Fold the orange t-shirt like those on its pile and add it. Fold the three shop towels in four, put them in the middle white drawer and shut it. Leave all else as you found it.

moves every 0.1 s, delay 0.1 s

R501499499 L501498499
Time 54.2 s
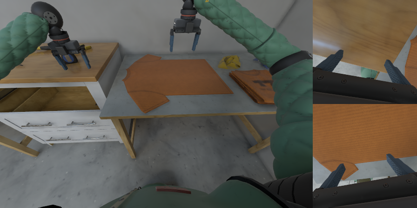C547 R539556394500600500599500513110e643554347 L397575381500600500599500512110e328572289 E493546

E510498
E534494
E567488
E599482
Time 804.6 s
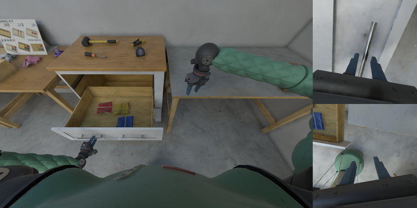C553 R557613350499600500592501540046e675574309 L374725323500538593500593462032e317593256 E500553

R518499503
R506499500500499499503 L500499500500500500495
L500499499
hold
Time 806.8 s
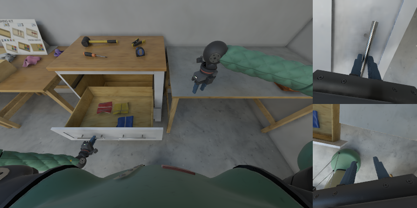C553 R564613351500600499591500542044e679572303 L374725324500538593500593462012e317594257 E500553

L501498499500500500496
hold
L501498499500500500495
L501498499500500500504
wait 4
L501498504
L501498508
L501498515e502500509
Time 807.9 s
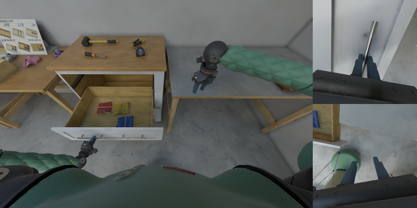C553 R564613351500600499591500542044e679572303 L374725325500538593500593462012e317594257 E500553

L500498518
L500498521
L500498520
L500498525
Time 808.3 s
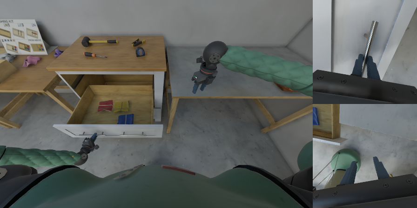C553 R564613352500600499591500542044e679572303 L374726332500538593500593462012e318594259 E500553

L501498529
L501498532
L501498531e505504515
L500498531e506504517
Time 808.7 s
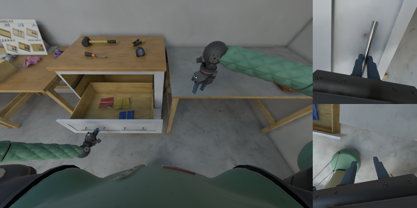C553 R564613352500600499591500542044e679572303 L374726344500538593500593462012e319595263 E500553

L501498531
L500498531
L500498531
L500498530
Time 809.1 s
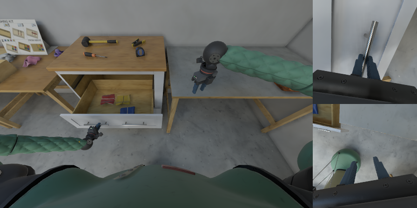C553 R564613351500600499591500542044e679572303 L374726357500538593500593462012e321596268 E500553

L501498530
L501498530e508505518
L500498530
L501498530
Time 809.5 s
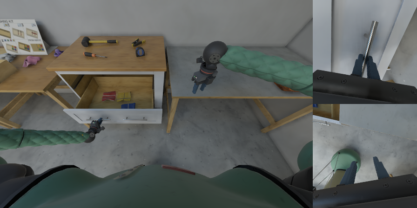C553 R564613351500600499591500542044e679572303 L374726370500538593500593462012e323598273 E500553

L500498530
L500498529
L500498530e510506519
L501498530
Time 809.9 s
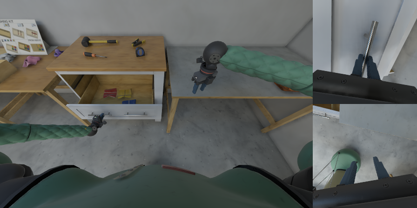C553 R564613351500600499591500542044e679572303 L374726383500538593500593462012e326600279 E500553

L501498529
L500498529
L500498529
L500498528e512506519
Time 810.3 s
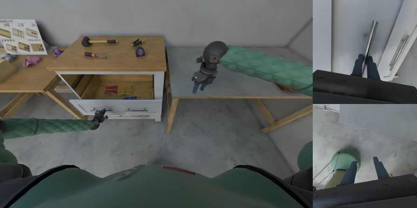C553 R564613351500600499591500542044e679572303 L374725395500538593500593462012e329601285 E500553

L500498525e512505519
L501498521
L500498518
L500498515
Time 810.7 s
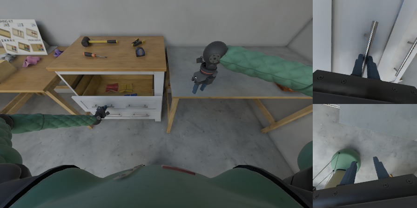C553 R564613351500600499591500542044e679572302 L374726406500538593500593462012e333603291 E500553

L500498515
L500498515
L500498514
L500498510
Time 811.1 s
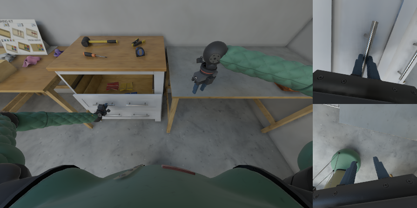C553 R564613351500600499591500542044e679572302 L374726412500538593500593462012e335604294 E500553

L500498507
L500498506
L500498507
hold
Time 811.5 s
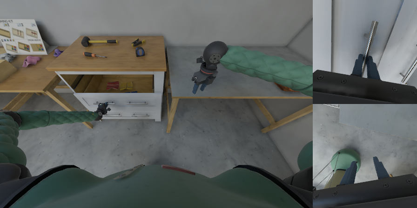C553 R564613351500600499591500542044e679572302 L374726415500538593500593462012e337605295 E500553

hold
hold
L500498501500500500508
Le505502507
L500498501501500500514
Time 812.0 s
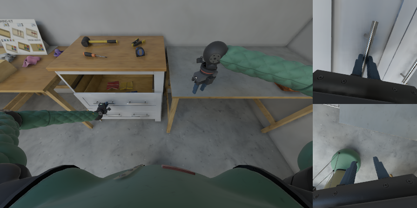C553 R564613351500600499591500542044e679572302 L374726416500538593500593462012e337605296 E500553

L501498501501500500509
hold
hold
L500498499
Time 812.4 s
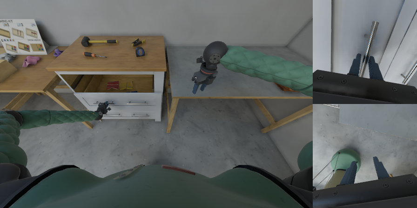C553 R564613351500600499591500542044e679572302 L374726416500537593500593463021e337605296 E500553

hold
L500498499500500500510
hold
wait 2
L501497496500500500504
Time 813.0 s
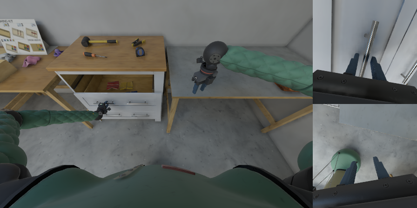C553 R564613351500600499591500542044e679572302 L374726416500537593500593463031e337605296 E500553

L501494489
L500492483
L500491480
L500489477500500500506e491493491
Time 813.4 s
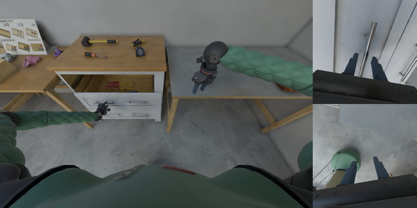C553 R564613351500600499591500542044e679572302 L374724412500537593500593463035e335603294 E500553

L501488474e490491490
L501485472500500500508e489490487
L502483469e488489484
L503482468500500500508e488489483
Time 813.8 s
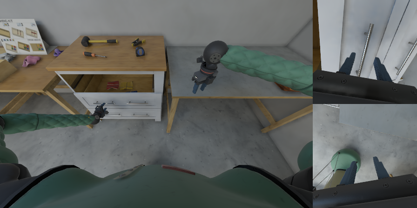C553 R564613351500600499591500542044e679572302 L374719401500538593500593462049e329598287 E500553

L502481467e488488482
L503479467500500500508
L503478466499500500500
L504477466497501500507
